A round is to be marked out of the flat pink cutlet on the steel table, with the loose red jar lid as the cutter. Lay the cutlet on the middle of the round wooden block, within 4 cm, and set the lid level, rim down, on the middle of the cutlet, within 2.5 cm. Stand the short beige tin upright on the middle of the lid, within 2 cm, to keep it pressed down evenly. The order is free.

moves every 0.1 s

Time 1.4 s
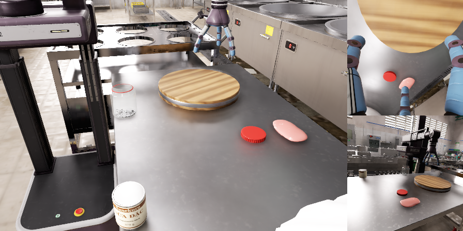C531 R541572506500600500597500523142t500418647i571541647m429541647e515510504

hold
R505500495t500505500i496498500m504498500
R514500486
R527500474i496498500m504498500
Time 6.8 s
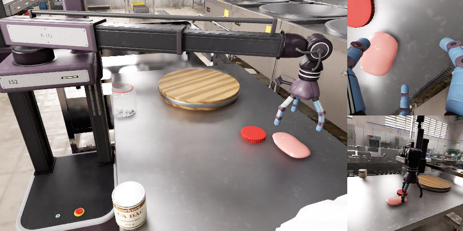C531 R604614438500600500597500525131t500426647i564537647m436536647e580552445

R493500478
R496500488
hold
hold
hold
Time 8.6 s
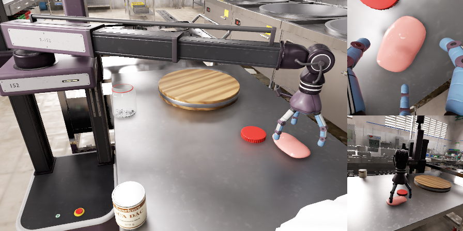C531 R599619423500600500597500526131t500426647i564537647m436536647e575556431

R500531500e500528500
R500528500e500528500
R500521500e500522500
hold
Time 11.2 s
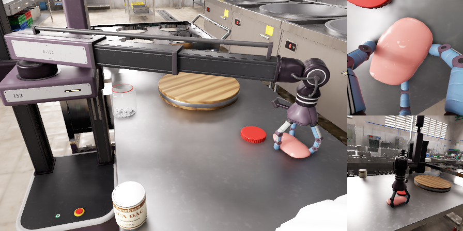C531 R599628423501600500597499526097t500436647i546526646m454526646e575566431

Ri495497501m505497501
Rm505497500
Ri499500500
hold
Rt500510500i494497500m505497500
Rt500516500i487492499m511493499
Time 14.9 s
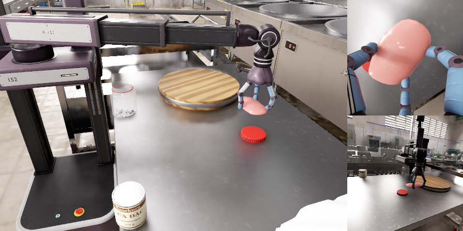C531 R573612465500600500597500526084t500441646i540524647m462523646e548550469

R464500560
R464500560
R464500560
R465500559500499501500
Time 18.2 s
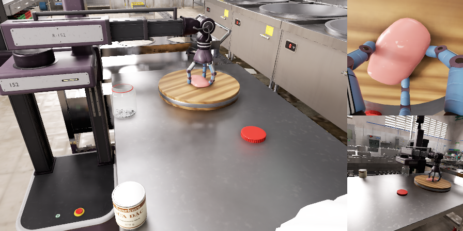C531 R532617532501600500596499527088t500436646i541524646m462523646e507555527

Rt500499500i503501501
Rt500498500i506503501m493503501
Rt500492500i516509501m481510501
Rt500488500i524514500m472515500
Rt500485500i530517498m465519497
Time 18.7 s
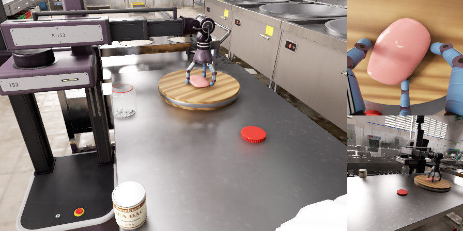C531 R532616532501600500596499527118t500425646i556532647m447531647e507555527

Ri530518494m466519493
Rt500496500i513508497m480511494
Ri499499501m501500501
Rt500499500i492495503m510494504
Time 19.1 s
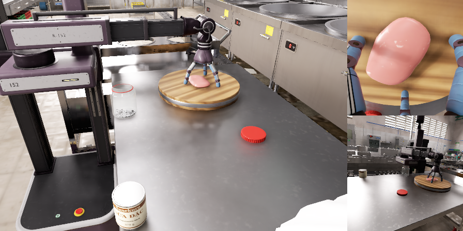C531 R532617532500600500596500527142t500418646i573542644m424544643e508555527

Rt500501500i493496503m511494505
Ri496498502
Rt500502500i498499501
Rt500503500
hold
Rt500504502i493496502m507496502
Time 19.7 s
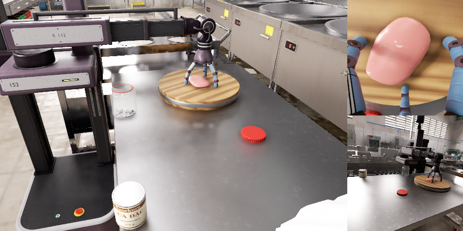C531 R532617532500600500596500527141t500422646i568539647m432539647e508555527

Rt500508502i487493503m513493503
R500495500t500508502e500495500
R500488500t500505501i492496502m508496502e500487500
R500479500t500501500i499499501m502499501e500480501
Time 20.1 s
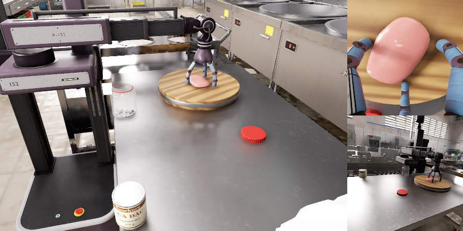C531 R532616532500600500596500527120t500429649i558534649m442534649e508554527

R499475500t500493498i510505498m491505498e500475501
R500478500e500478500
R500507500m493504498e500497500
Re500514500
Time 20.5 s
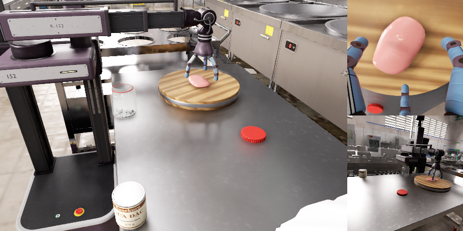C531 R532609532500600500596500527137t500422647i566538647m434538647e508547527

hold
hold
hold
R500497500
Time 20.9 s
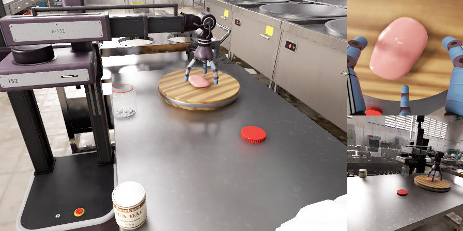C531 R532613532500600500596500527139t500422646i567538647m433539647e508551527

R500493500e500493500
R500487500e500487500
R500484500e500484500
R500487500e500487500
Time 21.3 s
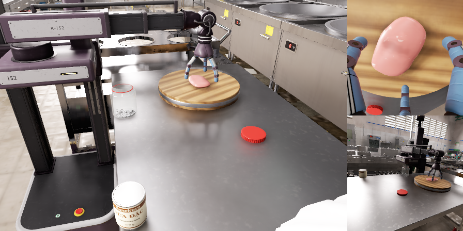C531 R532610532500600500596500527139t500422646i567538647m433539647e508548527

hold
hold
hold
R501500498t500502500
R504500488t500507500i496498499m504497499
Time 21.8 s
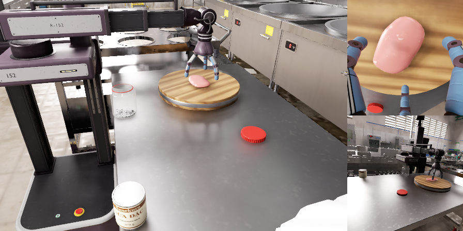C531 R532608532500600500596500527139t500422646i567538647m433539647e508546527

R509500475t500512500i491495499m509495499
R515500458t500511500i490495500m509494500
R520500446t500508500i490494500m510494500
R523500439t500505500i495497500m505497500
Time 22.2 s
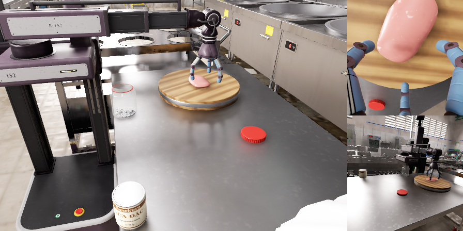C531 R537608520500600500596500527115t500435647i557533647m443532647e512546517

R524500437t500504500i496498500m504498500
R524500436t500496500i497498500m503498500
R524500436t500501501i490494501m511494501
R524500436t500501500i499499500m501500500
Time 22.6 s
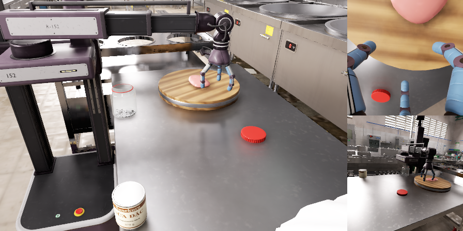C531 R546608499500600500596500527105t500436647i551529647m449529647e521546498

R524500437t500504500i497498500m503499500
R524500437i504502499m496503499
R524500437
R524500436i503502500
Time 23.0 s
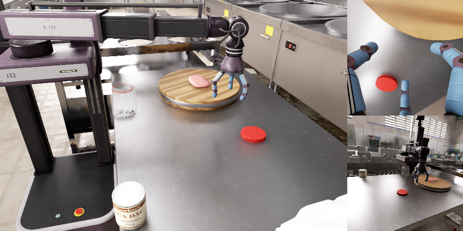C531 R554608477500600500596500527103t500439647i551529647m450530646e529546479

R523500436
R523500436m499500500
R523500437
R522500442
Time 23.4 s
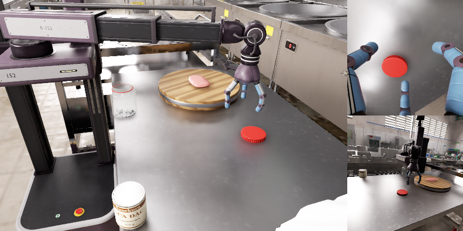C531 R563608455500600500596500527105t500439647i553530647m448530646e538546460

R519500449
R515500461
R510500472
R506500485
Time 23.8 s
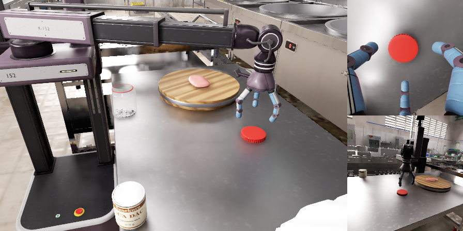C531 R569608440500600500596500527105t500440647i553530647m448530646e545546446

R502500493
hold
hold
hold
R500502500
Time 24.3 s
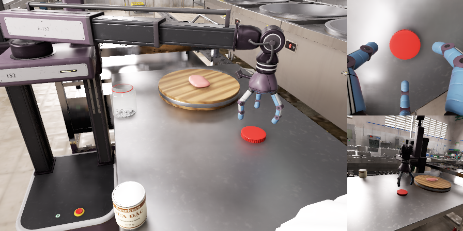C531 R569608438500600500596500527105t500440647i553530647m448530646e545546445

R500508500e500508500
R500517500e500517500
R500526500e500524500
R500533500e500527500
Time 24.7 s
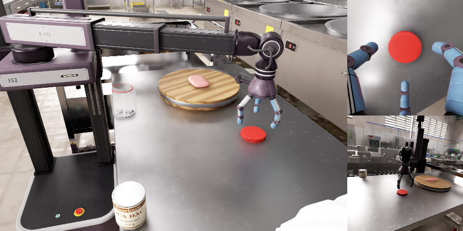C531 R569612438500600500596500527105t500440647i553530647m448530646e545551445

R500534500e500528500
R500534500e500528500
R500533500e500528500
R500529500e500528500
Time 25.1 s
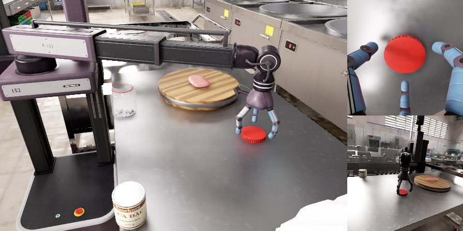C531 R570624438500600500596500527105t500440647i553530647m448530646e545561445

R500521500e500521500
hold
hold
hold
Rt500501500i499499500m501499501
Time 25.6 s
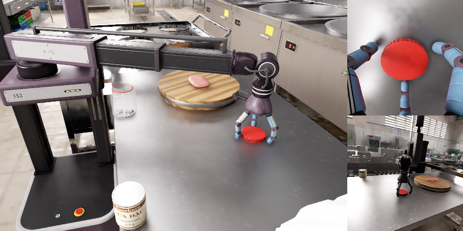C531 R570628438500600500596500527105t500440647i553530647m448530646e545566445

Rt500505499i496497500m505497500
hold
Rt500504500i495497500
Ri495497500m505497500
Rt500501500i495497500m505497500
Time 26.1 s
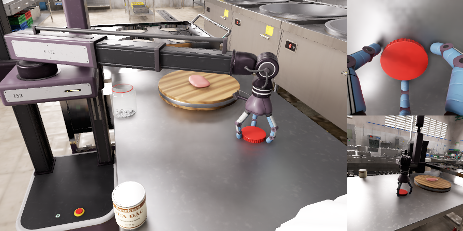C531 R570628438500600500596500527096t500445647i549528646m452528646e545566445

Rt500502500i495497500m505497500
Rt500502500i495497501m505497501
Rt500503500i495497500m505497500
Rt500503500i495497500
Rt500504500m505498500
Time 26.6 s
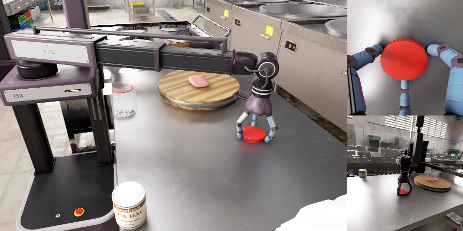C531 R570628438500600500596500527086t500448646i545525646m457524646e545566445

Rt500505500i495498500m505498500
Rt500505500i495498501m505497501
Rt500499500i499500501m500500501
Rt500504500i494497500m506496500
Rt500509499i489493498m512493498
Rt500513498i484491497m516490497
Ri485491498
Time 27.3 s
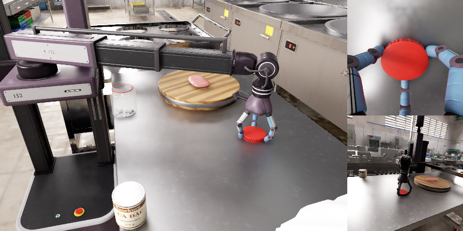C531 R570628438501600500596499527079t500452646i541524646m460524646e545566445

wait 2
R499499500
R499495500e500495500
R499487500e500487500
R500477500e501479500
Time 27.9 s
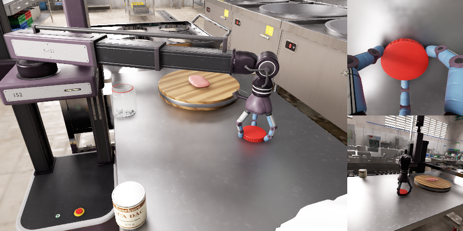C531 R569626438500600500596500527079t500452646i541524646m460523646e545565445

R500469500e501474500
R500465500e501472500
R500465500e500472500
R500465500e500472500
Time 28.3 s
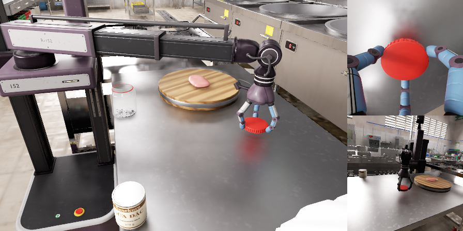C531 R569617438500600500596500527079t500452646i541524646m460523646e545555445

R500467500e500472499
R500472500e500472499
R500480500e500480499
hold
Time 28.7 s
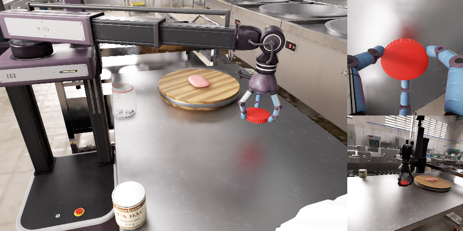C531 R569607438500600500596500527079t500452646i541524646m460523646e545546445

hold
hold
hold
R495500511
R489500524
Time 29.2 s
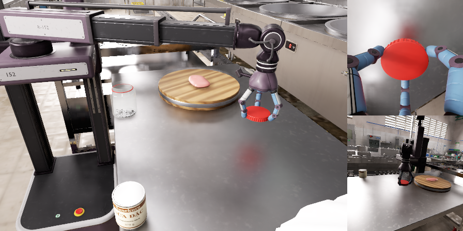C531 R569607439500600500596500527079t500452646i541524646m460523646e545545445

R482500542
R477500553
R475500561
R473500562
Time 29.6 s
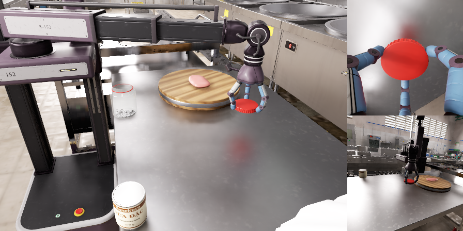C531 R562607455500600500596500527079t500452646i541524646m460523646e537545460

R473500563
R473500563
R473500563
R473500562
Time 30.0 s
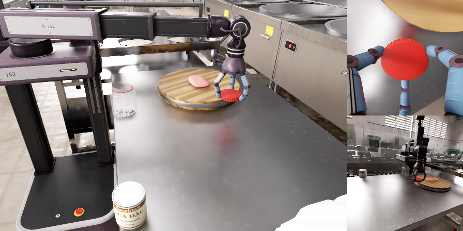C531 R552607477500600500596500527079t500452646i541524646m460523646e527545479

R473500562
R473500562
R473500563
R473500562
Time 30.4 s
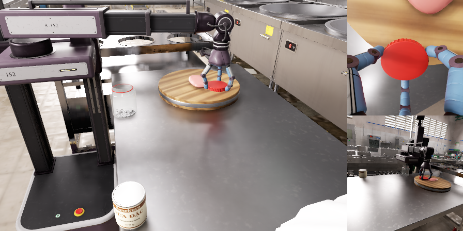C531 R543607498500600500596500527079t500452646i541524646m460523646e517545498

R473500562
R474500561
R476500557
R478500551
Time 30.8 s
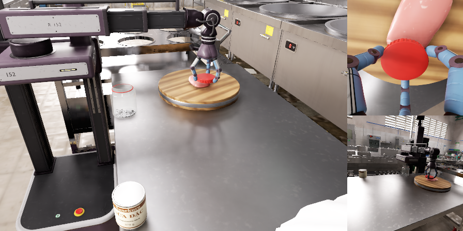C531 R533607519500600499596500527079t500452646i541524646m460523646e508545516

R483500539
R488500528
R494500515
R497500506
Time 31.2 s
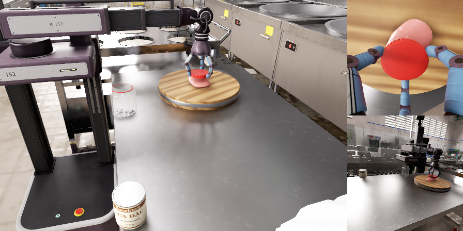C531 R528607531500600500596500527079t500452646i541524646m460523646e504545525

hold
hold
R500500500
R500501500
R500505500e500505500
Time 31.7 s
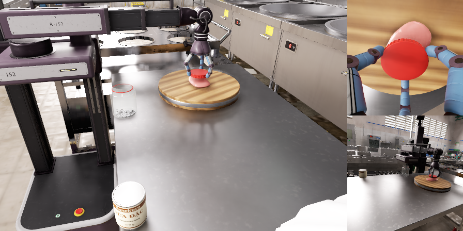C531 R528607531500600500596500527079t500452646i541524646m460523646e504545525

R500511500e500512500
R500516500e500516500
R500516500e500516500
hold
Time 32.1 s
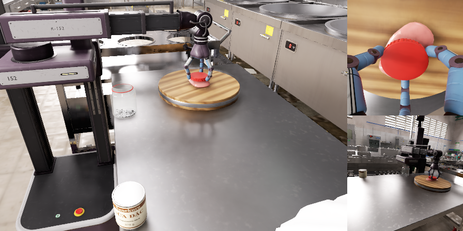C531 R528611531500600500596500527079t500452646i541524646m460523646e504550526

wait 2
Rt500510499i488491498m513492498
Rt500504500i494496500m506496500
Rt500499500i500501500m499500500
Ri501501500m499501500
Rt500499500i501501500m499501500
Rt500498500i502501500m498501500
Rt500496500i503502500m497502500
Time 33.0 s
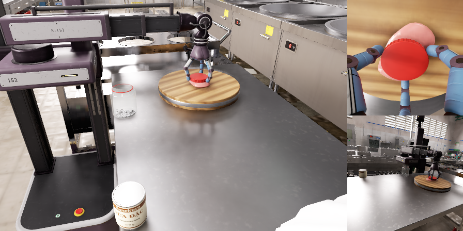C531 R528612531500600500596500527084t500449646i543525646m458525646e503551525

Rt500491500i508504500m491505500
Rt500492500i508504500m491505500
hold
hold
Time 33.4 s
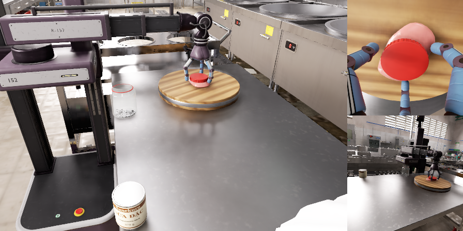C531 R528612531500600500596500527102t500441646i551529646m450530646e504551526

Ri501501500
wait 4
R500499500
R500493500e500493500
R500485500e500485500
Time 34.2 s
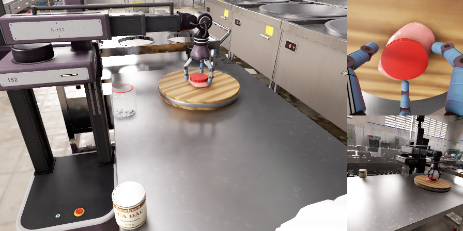C531 R528611531500600500596500527103t500440646i552530646m449530646e504550526

R500477500e500478500
R500476500e500476500
R500481500e500481500
hold
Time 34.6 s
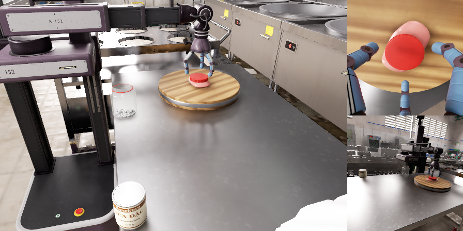C531 R528604531500600500596500527103t500440646i552530646m449530646e504543526

hold
hold
R496500488t500502500i498499500m502499500
R491500474m502498500
